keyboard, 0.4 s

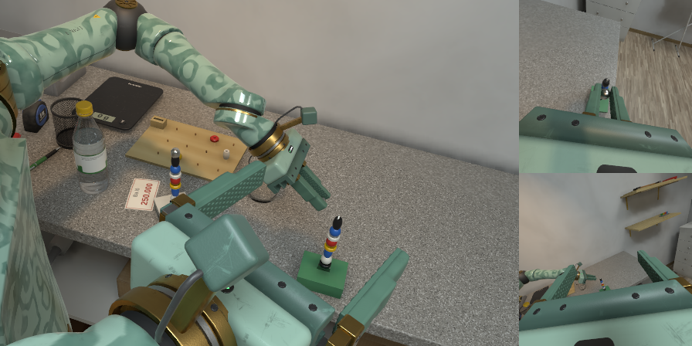R 67 252 252, 63 7 78, 78 3 -63, 110. L 171 597 654, 74 63 -24, -31 0 -95, 17. Base. Camera 1699, 7 64 76, 99 -11 0

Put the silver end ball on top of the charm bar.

L> d2 s3 x7
